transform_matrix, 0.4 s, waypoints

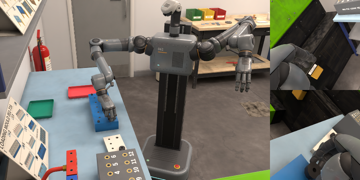R 560 -257 79, 1 -1 -100, 65 76 0, 32, tips 16 23 123, 26 71 124, 6 71 124, -13 41 59. L 424 404 330, -1 0 -100, -100 -7 1, 96, tips 17 13 122, 29 -106 123, 6 -107 125, -18 -107 121. Base. Camera 1756 254 928, -85 -26 -46, -29 96 1
right matrix: -0.762 0.647 0.006 0.560 0.647 0.762 -0.009 -0.257 -0.010 -0.003 -1.000 0.079; gripper: 0.032; thumb: 0.016 0.023 0.123; index: 0.026 0.071 0.124; middle: 0.006 0.071 0.124; ring: -0.013 0.041 0.059
left matrix: 0.073 -0.997 -0.006 0.424 -0.997 -0.073 0.000 0.404 0.000 0.006 -1.000 0.330; gripper: 0.096; thumb: 0.017 0.013 0.122; index: 0.029 -0.106 0.123; middle: 0.006 -0.107 0.125; ring: -0.018 -0.107 0.121
base: 0.000 0.000 0.000

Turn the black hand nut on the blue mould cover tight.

right matrix: -1.000 -0.030 0.000 0.560 -0.030 1.000 -0.006 -0.256 0.000 -0.006 -1.000 0.079; gripper: 0.031; thumb: 0.017 0.023 0.123; index: 0.025 0.070 0.124; middle: 0.006 0.070 0.124; ring: -0.014 0.041 0.059
base: 0.000 0.000 -0.001
